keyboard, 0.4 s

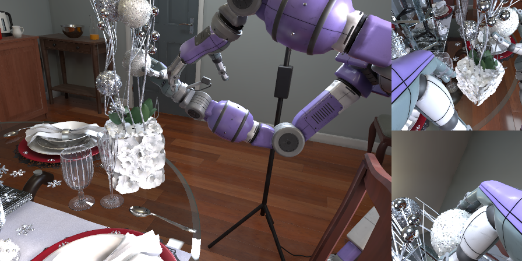R -153 185 909, -69 -45 -57, -48 -30 82, 75, tips 15 2 124, 21 92 126, 4 92 125, -12 87 122. L 17 180 723, 11 90 43, 99 -14 2, 96, tips 15 12 123, 21 -106 124, 4 -106 125, -13 -107 122. Camera 541, 2 40 92, 100 -4 0

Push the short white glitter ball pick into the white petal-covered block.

R> a1 f7 s1 x15
